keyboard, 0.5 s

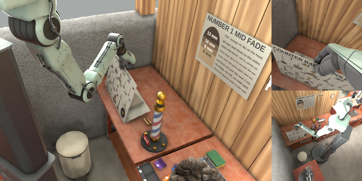R -43 796 1181, -29 94 17, 91 23 34, 0, tips 19 48 148, 30 64 150, 8 65 149, -13 52 68. Base. Camera 1836, 3 64 77, 100 -5 0

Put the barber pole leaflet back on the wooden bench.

> d10 f1 w5 k1 j2
